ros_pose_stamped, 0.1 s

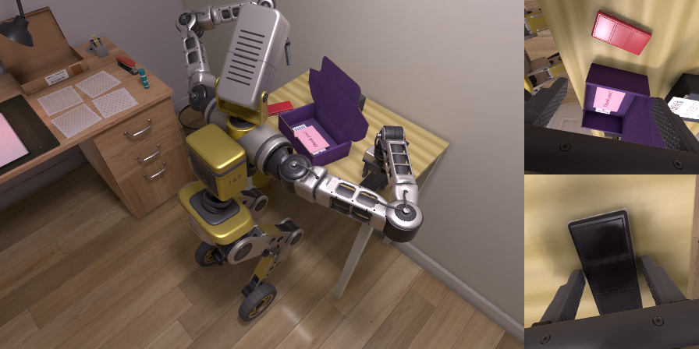R 347 -320 17, 0 0 -100, 9 -100 0, 66. L 360 202 203, -10 -36 -93, 97 -24 -1, 99. Base. Camera -413 -624 940, 41 48 -77, 76 -65 -1
right_pose: {position: {x: 0.3472, y: -0.3205, z: 0.0167}, orientation: {x: 0.999, y: 0.043, z: 0.001, w: 0.000}}
right_gripper: {position: 0.0662}
left_pose: {position: {x: 0.3599, y: 0.2024, z: 0.2035}, orientation: {x: 0.772, y: 0.605, z: -0.154, w: 0.115}}
left_gripper: {position: 0.0986}
base: {forward: 0.0000, left: 0.0000, turn_left: 0.000}

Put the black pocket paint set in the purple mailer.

right_pose: {position: {x: 0.3472, y: -0.3205, z: 0.0165}, orientation: {x: 0.999, y: 0.043, z: 0.001, w: 0.001}}
left_pose: {position: {x: 0.3611, y: 0.2037, z: 0.2033}, orientation: {x: 0.772, y: 0.605, z: -0.154, w: 0.114}}
base: {forward: -0.0001, left: 0.0000, turn_left: 0.000}
